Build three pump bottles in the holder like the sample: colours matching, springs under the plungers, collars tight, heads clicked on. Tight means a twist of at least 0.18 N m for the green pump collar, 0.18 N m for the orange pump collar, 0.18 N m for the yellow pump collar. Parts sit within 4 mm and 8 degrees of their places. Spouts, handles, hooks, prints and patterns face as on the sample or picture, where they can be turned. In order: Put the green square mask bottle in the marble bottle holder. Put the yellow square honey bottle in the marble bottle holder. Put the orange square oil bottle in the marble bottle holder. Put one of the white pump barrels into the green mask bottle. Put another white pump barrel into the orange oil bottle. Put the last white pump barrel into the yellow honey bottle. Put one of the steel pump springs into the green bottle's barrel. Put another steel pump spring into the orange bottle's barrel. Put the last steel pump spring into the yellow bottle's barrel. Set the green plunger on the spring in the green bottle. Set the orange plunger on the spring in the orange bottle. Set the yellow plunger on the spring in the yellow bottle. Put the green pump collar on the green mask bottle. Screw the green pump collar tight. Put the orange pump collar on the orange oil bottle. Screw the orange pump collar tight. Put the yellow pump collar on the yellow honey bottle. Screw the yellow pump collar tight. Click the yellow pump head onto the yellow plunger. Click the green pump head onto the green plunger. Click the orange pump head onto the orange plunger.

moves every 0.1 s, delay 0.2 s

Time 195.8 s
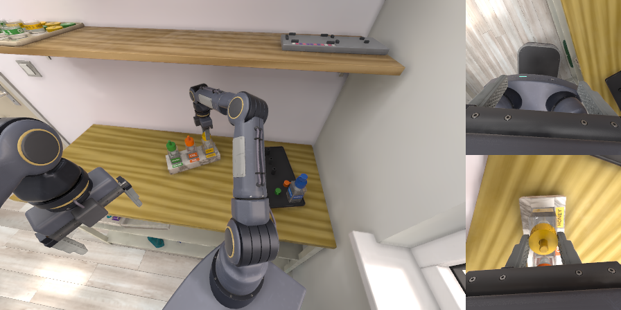C548 R468646415500600500522500402042e511568352 L437594284500600500559500581110e438533206 E446547

R500500498500547500500
R500500498499535500510
R500500498499518500507
R500500498
hold
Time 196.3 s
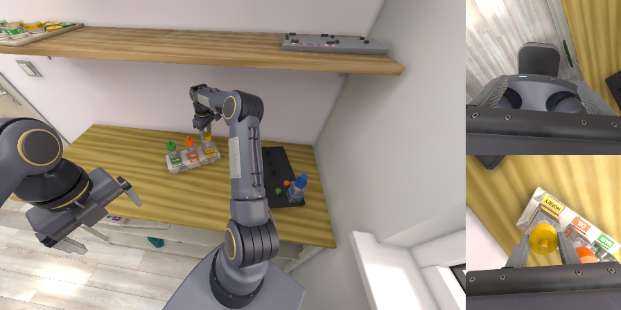C548 R468646415500600500443500418042e508566351 L437594284500600500559500581110e438533206 E446547

hold
hold
R500498499500487500500
R500499499500465500500e505505504
R501499499500451500500
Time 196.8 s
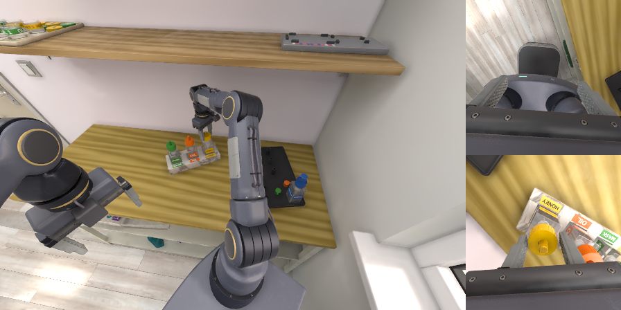C548 R468646415500600500449500414049e508567351 L437594284500600500559500581110e438533206 E446547

R501499498500446500500
R500498498500444500500e508506504
R500499498500444500500
R501499499500444500500
R500499499500444500500
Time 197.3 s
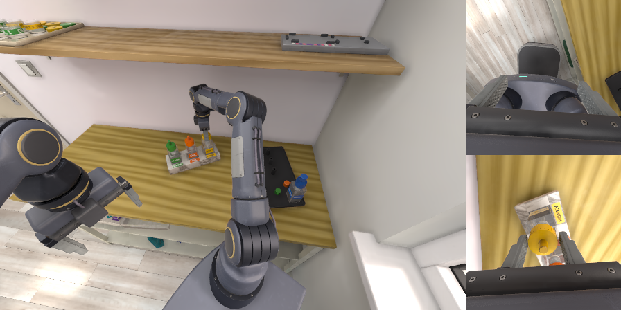C548 R468646415500600500534500406049e512569353 L437594284500600500559500581110e438533206 E446547

R500498499500445500500e507507504
R500499498500445500500
R501499498500444500500
R500499498500445500500
R500499499500444500500e506508505
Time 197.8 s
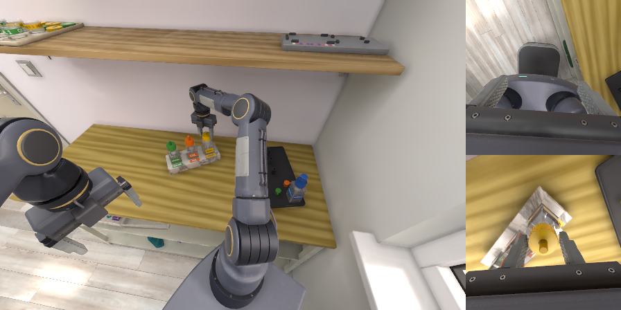C548 R468646415500600500600500493049e516572355 L437594284500600500559500581110e438533206 E446547

R500499499500443500500
R501499499500445500500
R500499498500445500500
R500499498500444500500e505508504
R500499498500444500500
